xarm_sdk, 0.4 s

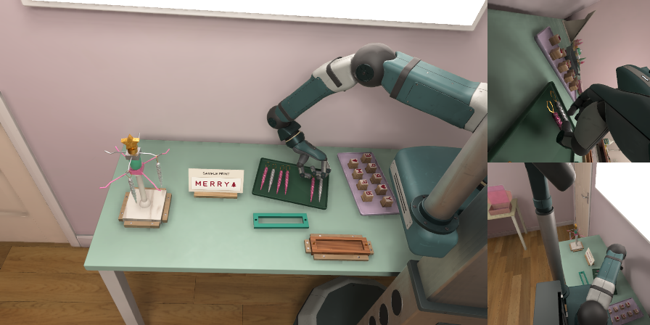R 276 327 26, -49 -12 -87, -13 -97 21, 6, tips 18 32 106, 18 63 108, 6 43 74. Base. Camera -490 537 872, 69 2 -72, 9 -99 6
arm.set_servo_cartesian([276.1, 327.4, 26.0, 166.6, 27.1, -13.6])
arm.set_gripper_position(53)
arm.move_thumb(17.8, 31.9, 106.3)
arm.move_index(17.7, 62.6, 108.3)
arm.move_middle(6.5, 43.2, 73.9)
base.move(0.0, 0.0, 0.0)

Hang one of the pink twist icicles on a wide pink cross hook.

arm.set_servo_cartesian([275.7, 326.6, 7.6, 166.8, 26.9, -13.7])
arm.set_gripper_position(56)
arm.move_thumb(17.5, 31.1, 106.1)
arm.move_index(17.4, 62.9, 108.2)
arm.move_middle(6.5, 43.4, 73.7)
base.move(-0.1, 0.0, 0.0)
